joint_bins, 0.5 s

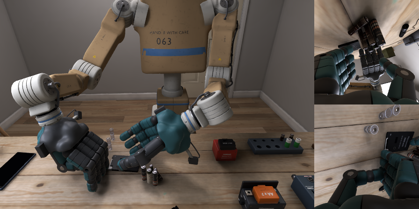R joints 44 28 65 -138 100 102, 655 -303 19, 12 26 -96, 10 96 28, 0, tips 0 30 144, 43 53 184, 14 53 184, -14 53 184, -43 53 184. L joints 46 -6 61 -125 77 2, 634 -157 76, 10 -87 -49, 95 -6 30, 78, tips 0 54 180, 43 -50 184, 14 -50 184, -14 -50 184, -43 -50 184. Torso joints 462. Camera 1053 -69 461, -88 -2 -48, -1 100 -3

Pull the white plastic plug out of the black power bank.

128 128 128 128 128 128 0 128 128 128 128 134 127 128 134 127 128 134 127 128 134 127 128 128 129 128 128 128 135 128 128 128 128 128 128 128 128 128 128 128 128 128 128 128 128
